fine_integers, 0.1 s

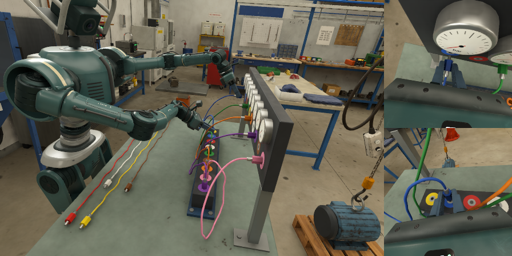R 540 218 109, 82 28 -50, 32 -95 0, 19. L 649 351 260, 57 0 -82, 2 -100 1, 19. Base. Camera 578 -759 562, -12 90 -42, 98 17 7
53960,21801,10879,-25515,-4171,-14715,1898,64885,35141,26003,29896,309,9405,1897,0,0,0

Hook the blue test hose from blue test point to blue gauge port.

53955,21847,10228,-25505,-4163,-14716,0,65630,35149,26003,29891,307,9433,0,3,1,1
